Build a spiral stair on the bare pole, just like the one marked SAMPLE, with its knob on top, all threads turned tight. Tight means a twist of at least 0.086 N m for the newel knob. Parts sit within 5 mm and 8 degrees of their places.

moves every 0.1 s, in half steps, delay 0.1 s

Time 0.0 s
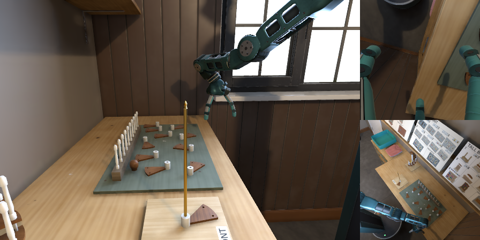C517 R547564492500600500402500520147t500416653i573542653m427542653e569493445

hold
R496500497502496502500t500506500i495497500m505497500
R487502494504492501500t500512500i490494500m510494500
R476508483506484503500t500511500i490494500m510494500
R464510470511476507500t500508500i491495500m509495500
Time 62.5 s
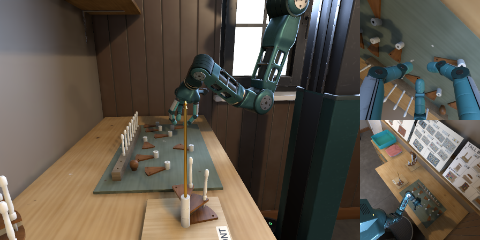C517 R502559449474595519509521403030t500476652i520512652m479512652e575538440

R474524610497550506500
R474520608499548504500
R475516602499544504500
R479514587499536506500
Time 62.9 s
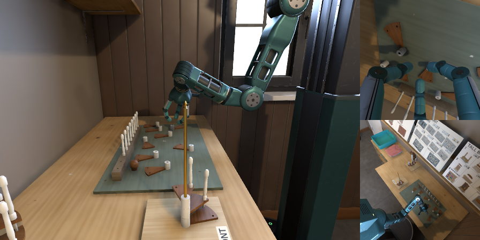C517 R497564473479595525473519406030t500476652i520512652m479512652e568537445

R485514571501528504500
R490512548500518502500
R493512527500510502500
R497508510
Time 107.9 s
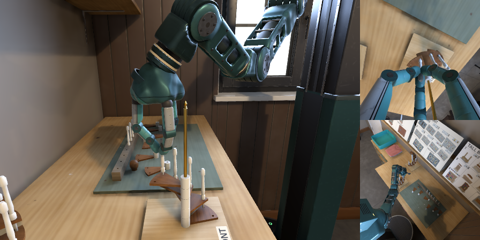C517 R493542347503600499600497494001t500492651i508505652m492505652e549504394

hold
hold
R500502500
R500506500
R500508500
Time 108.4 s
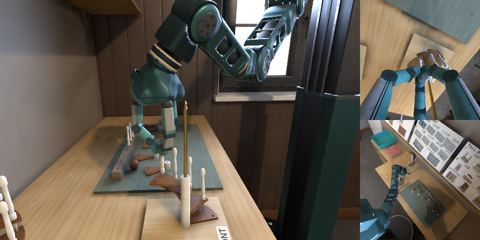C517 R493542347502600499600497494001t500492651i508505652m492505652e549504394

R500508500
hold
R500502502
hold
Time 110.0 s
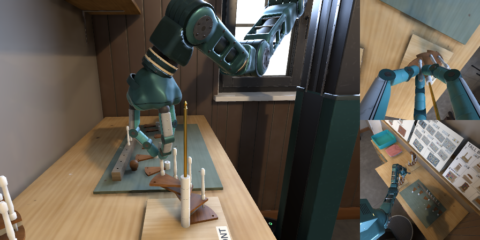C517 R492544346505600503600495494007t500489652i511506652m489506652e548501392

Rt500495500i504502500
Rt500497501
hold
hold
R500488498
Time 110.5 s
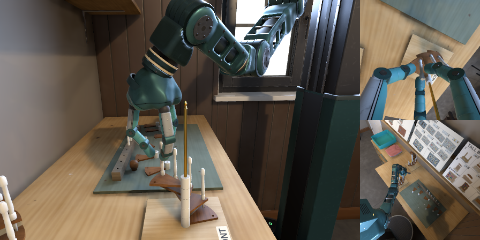C517 R492544346505600503600495494019t500482653i515509652m485509652e548501392

R500474498
R498462498
R496458501498500500500t500497500i503502501m497502501
R489464507493500505500t500494500i505503501m495503501
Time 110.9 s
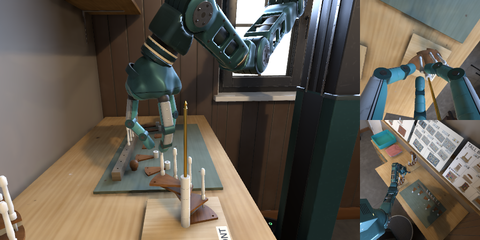C517 R492538346505600503600495494019t500482653i516509652m485509652e547499391

R480474521485500510500i505503500
R473484544478500515500m497502500
R473494568474498519500
R481508589477498521500
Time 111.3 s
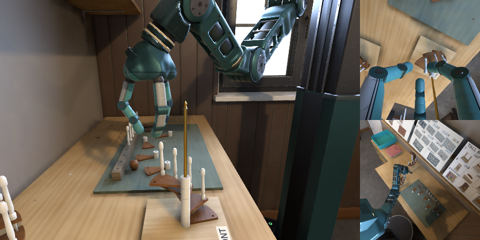C517 R488533350498600493600502494030t500476653i520512652m480511653e547505397

R493516604480498521500
R505526614484498518500
R514534623488498516500
R520542622493500511500
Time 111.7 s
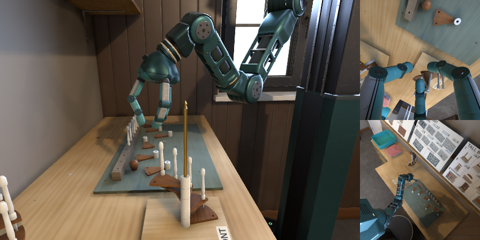C517 R486536371483596478599516494031t500476653i521512652m479512653e554523415

R522548620499500506500
R516556611
R507562600504502498500
R493568584503502494500
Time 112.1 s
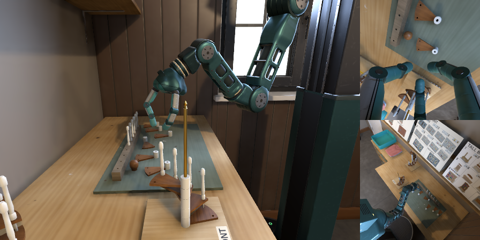C517 R490548399478594475598521494031t500476653i521512652m479512653e567535434

R478570567505502491500
R466568551505502489500
R462558535503504492500
R470544520501502494500
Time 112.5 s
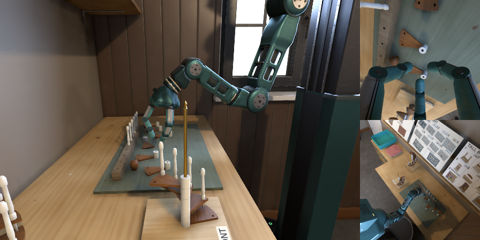C517 R485562413484596478599515493031t500476653i521512652m479512653e570537440

R485532508
R494516503
hold
hold
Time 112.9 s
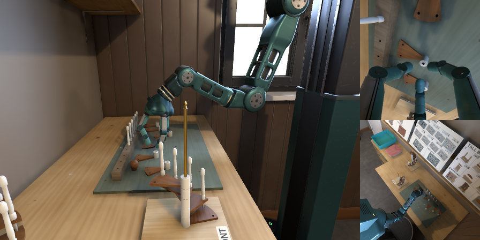C517 R482568415486597478599513493031t500476653i521512652m479512653e568536441

R500508500
R500518500
R500528500
R500534500
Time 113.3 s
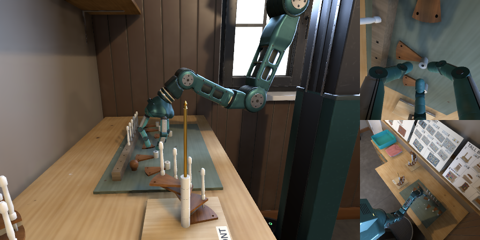C517 R482570415486597478599513493031t500476653i521512652m479512653e568537441

R502532502
R500522502
R500510500
hold
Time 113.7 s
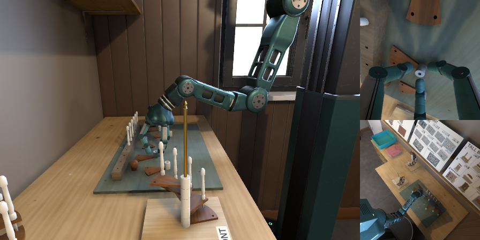C517 R482576415486597478599513493031t500476653i521512652m479512653e570537442

hold
R500500500t500503500i498499500m503498500
Rt500505500i496498500m505497500
Rt500505500
Rt500505500i496498500m505497500
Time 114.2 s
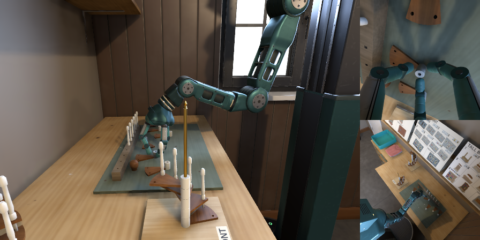C517 R482576415486597478599513493026t500479653i519511652m482511653e570537442

Rt500505500i496498500m505497500
Rt500505500i496498500m505497500
Rt500505500i496498500m505497500
Rt500502499i498499499m504498498
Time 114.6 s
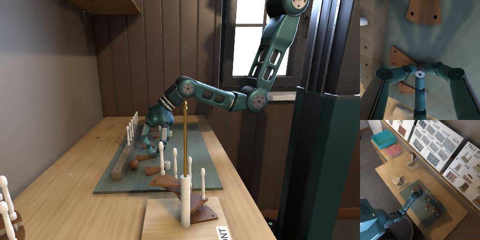C517 R482576415486597478599513493016t500484653i515509653m487508653e570537442

Rt500506497i493496496m509495495
Rt500510494i488493493m514492491
Rt500511494i487492492m514492491
hold
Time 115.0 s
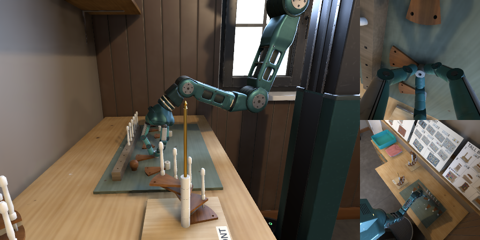C517 R482576415486597478599513493013t500485653i514508652m488507653e570537442

hold
R500486500i488493494
R500474500
R504470498
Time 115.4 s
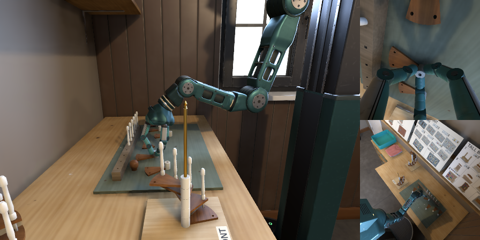C517 R482575415486597478599513493012t500486652i514508652m488507652e570537442

R511470494500500502500
R526464485502498504500
R539456473502496504500
R540444452503494506500
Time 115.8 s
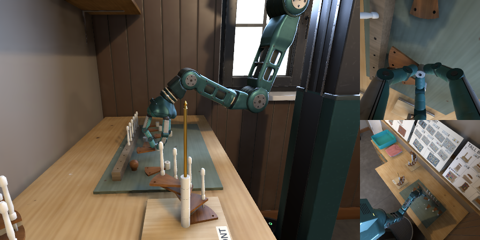C517 R485568413484596479599515493012t500486652i514508652m488507652e571538441

R532436435503494506500
R517426415502494504500
R505420401502494502500
R498416387
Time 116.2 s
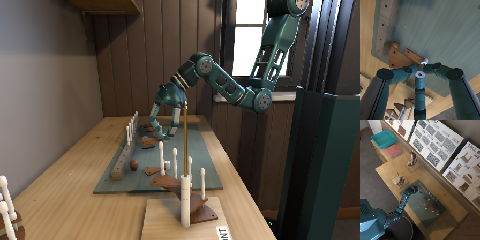C517 R491555400481596480598519498012t500486652i514508652m488507652e570537436

R495416380500496498500
R498412377499496496500
R505410380501498494500
R515408383501500494500
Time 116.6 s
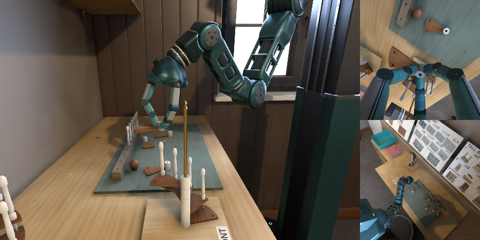C517 R491537375482596480598518501012t500486652i514508652m488507652e558527418

R524410388501500494500
R533414395501500494500
R540422406503502494500
R543442426503502494500
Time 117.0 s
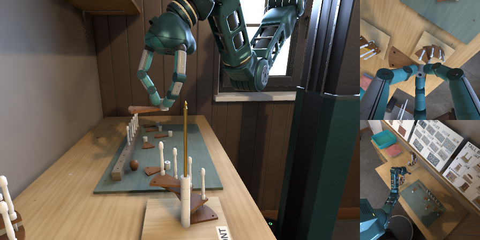C517 R495517351487597481599513501012t500486652i514508652m488507652e552509397

R539462445503500496500
R528486464501500496500
R516504482502500498500
R505508493
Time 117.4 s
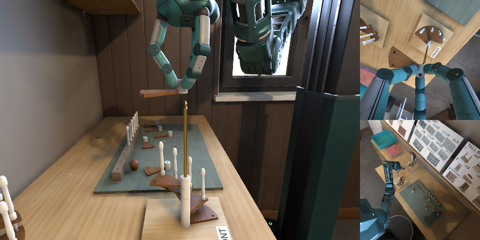C517 R504509338491598484600510500012t500486652i514508652m488507652e553499387

hold
R500500500
hold
Rt500509496i489493494m512493493
R500504500t500507496i491494495m510494494
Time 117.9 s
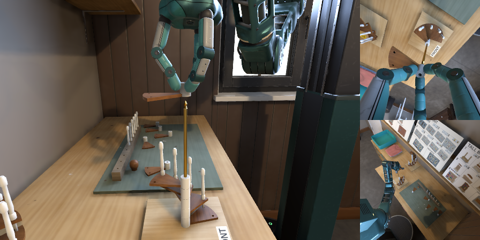C517 R504510337491598485600509500012t500486652i514508652m488507652e554499386

R502510500498502502500t500506497i492495496m509495495
R502514500i493496497m508495496
R500516500500500502500t500505498i494496497m507496496
R500518500i494496497m507496497
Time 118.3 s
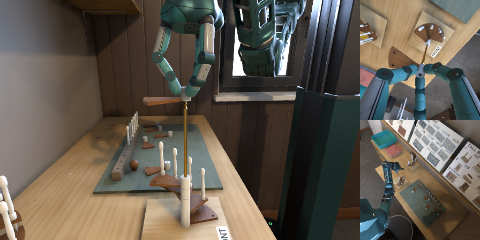C517 R505512336490598484599510500013t500486652i514508652m488507652e555501387

R500516500i495497497m506496497
R500508500t500505498
hold
Rt500504498i495497498m506496497
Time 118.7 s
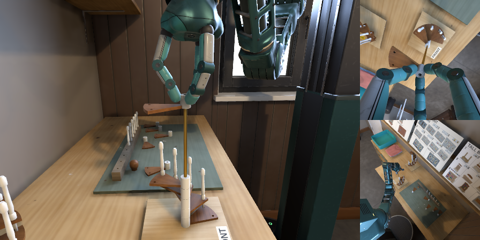C517 R504515336489598484599511500013t500485652i514508652m488507653e556502388

hold
R500502500
R500514502498500500500
R500526502494502503500
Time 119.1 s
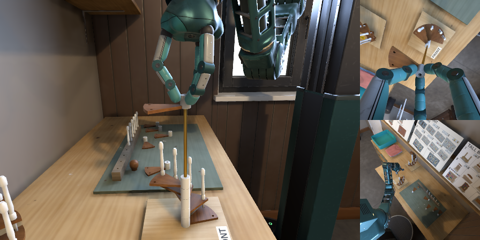C517 R504515336489598484599511500014t500485652i514508652m488507653e556502388

R500542502485504508500
R502550504477506513500
R502554504474508515500
R502554504472508516500t500503499i496497498m505497498
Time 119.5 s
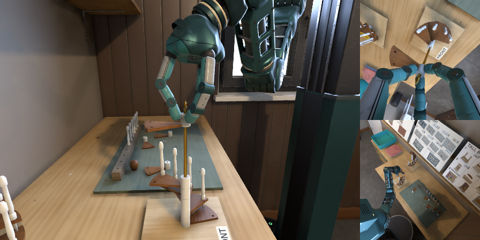C517 R505523337484595475599516496014t500485652i514508652m488507653e560512394

R502556502474508515500i497498499m504497498
R502558502479510513500
R502562500487510508500
R502564500494510503500
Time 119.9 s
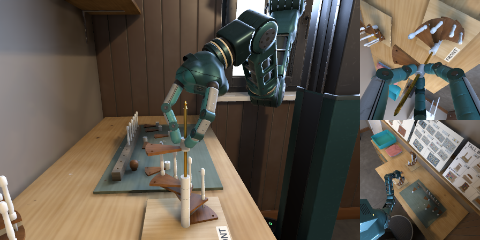C517 R505536337471586459596525485015t500484653i515508652m487507653e568524404

R500554498
R500542498500504500500
R500528500
R500520500
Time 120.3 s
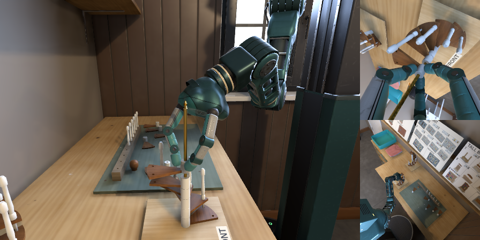C517 R505546337468586459595525480015t500484653i515509652m488507653e571528408

R500512500i496497498m504497498
Ri496497498m504497498
Ri497497498m504497498
Ri497497499m504497498
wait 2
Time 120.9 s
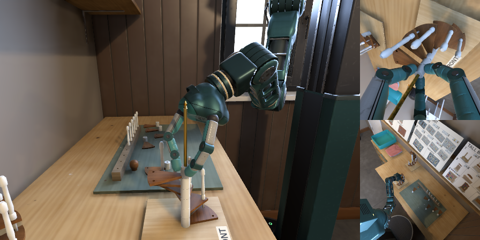C517 R505548337468586459595525480015t500484653i515509652m487507653e572528409

R500500500t500503499i498498499m503498499
Rt500501499i499499499m501499499
Rt500499500i501500500m499500500
Rt500499500i501501500
Rt500498500i502501500m498501500
Rt500498500i502501500m498501500
Rt500494500i505503500m494504500
Ri505503500m494504499
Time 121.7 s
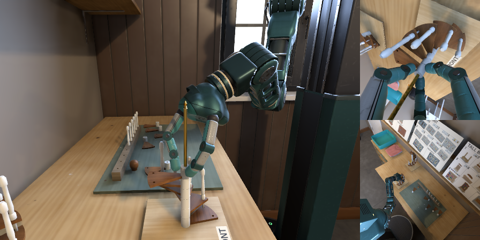C517 R505548337468586459595525480020t500481653i517510652m485508653e572528409

Ri503502500
Rt500499499i501500500
hold
hold
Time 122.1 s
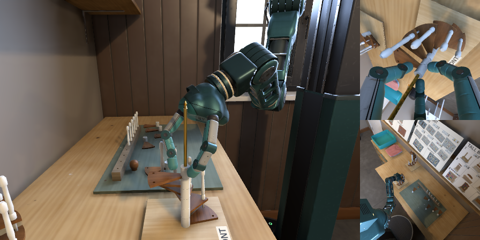C517 R505548337468586459595525480031t500476652i521512652m479512652e572528409

hold
R507492511
R517486520
R524480529
R523474535t500502500i498499500m502499500
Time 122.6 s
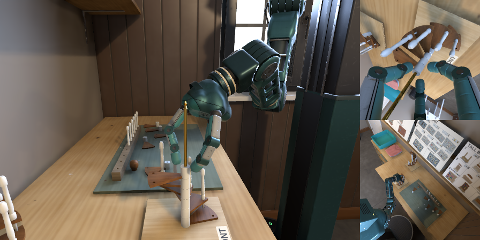C517 R507546340468586459595525480031t500476652i521512652m479512652e573529411

R509466539500500502500t500504500i496498500m504498500
R494462545500502502500t500504500
R476460562502504502500t500503500i496498500m503498500
R462462582502506500500t500503499i496498499m504498499
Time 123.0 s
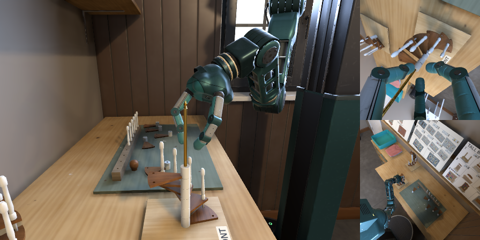C517 R509540348467585459594527479024t500480652i518511652m482510652e574531414

R450474595504508498500t500501500i499499500m501499500
R443490604507510495500t500502499i498499499m502499499
R433508609511512491500t500503499i496498498m504498498
R428524610512512484500t500500501i499500500m501500500
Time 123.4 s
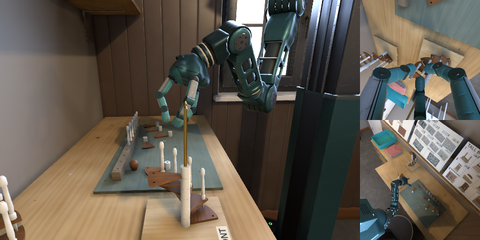C517 R497534370467587465593525474018t500483651i515509651m485509652e569532420

R419532609512512482500t500502500i497498499m503498499
R415536610514512480500t500498501i502501502m498501502
R413538610513514478500
R413534610511514478500
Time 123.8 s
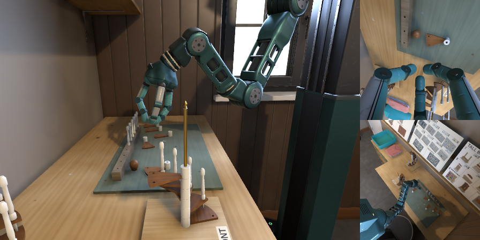C517 R480542394477594476594514468016t500483652i514508652m486508652e559530427

R415528606512514480500
R420522601512514482500
R431516588510512485500
R446512569509508489500
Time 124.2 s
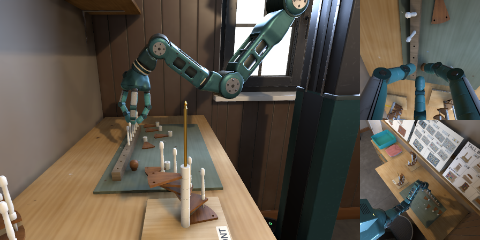C517 R463548417490598485591503459018t500482652i515509653m485509653e544522433

R465514545507506495500
R481514525
R493510509502502500500
hold
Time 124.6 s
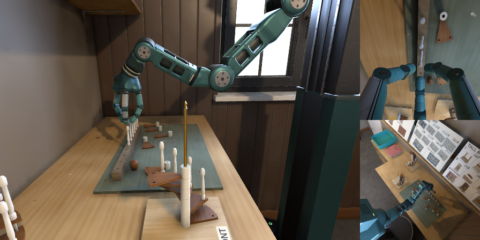C517 R457551426494599489590500456018t500482652i515509653m485509653e536517436

R500500498
hold
hold
R498508498
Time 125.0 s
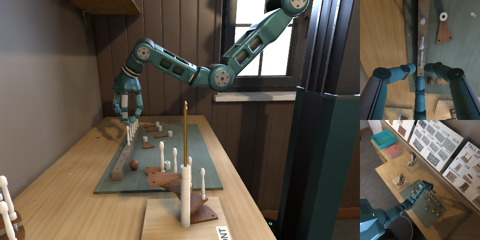C517 R457551426495599489590500456018t500482652i515509653m485509653e536517436

R498518498
R500530498
R500536500
R500534500
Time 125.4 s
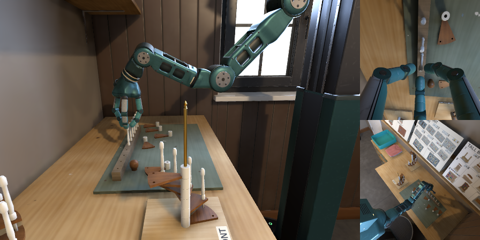C517 R456556426495599489590500456018t500482652i515509653m485509653e537517436

R500526500
hold
R500504500
R500500500
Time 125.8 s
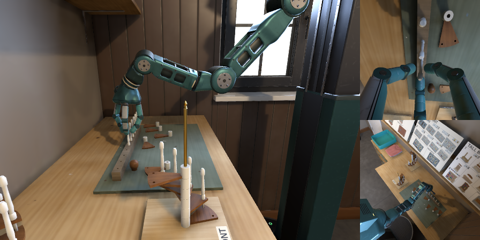C517 R456560426495599489590500456018t500482652i515509653m485509653e538518437

Rt500505500i495497500m505497500
R500498500500498500500
Rt500505500i495497500m505497500
Rt500505500i495497500m505497500
Rt500505500i495497500m505497500
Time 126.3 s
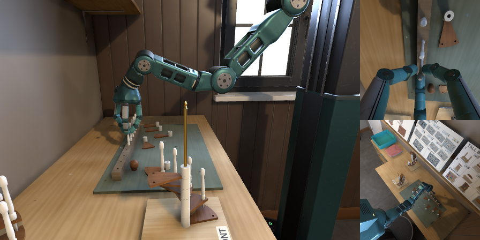C517 R456560426495599489590500456008t500487652i511506653m489506653e538519437

Rt500505500i495497499m506497499
Rt500502498i496497497m505497497
Rt500505496i492495494m509495494
Rt500508495i488493492m512493492
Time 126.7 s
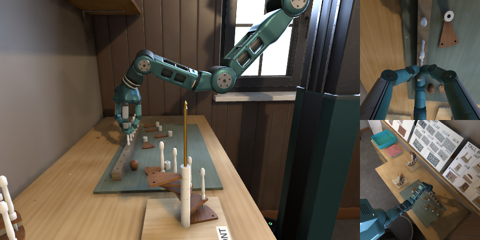C517 R456560426495599489590500457003t500490653i508505653m492505654e538519437

Ri489494493m511494493
hold
Ri490494494
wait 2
R500488500
R500474500
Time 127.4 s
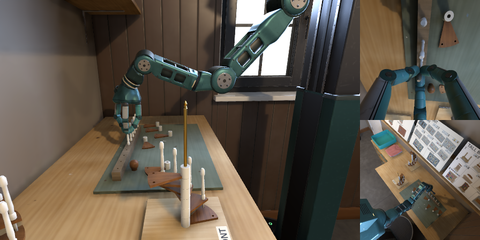C517 R456560426495599489590500457001t500490652i507504652m493504653e538519437

R500462500
R500458498
R502466488
R505478473
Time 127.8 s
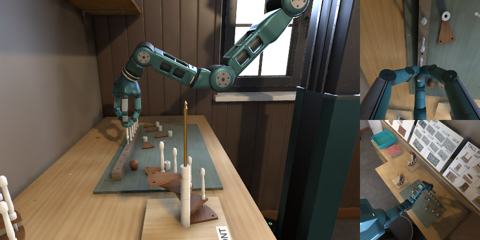C517 R456554426494599489590500456001t500490652i507504652m493504653e537517436

R508482451501498496500
R513480428501498494500
R520478403503498492500
R529476383503502490500
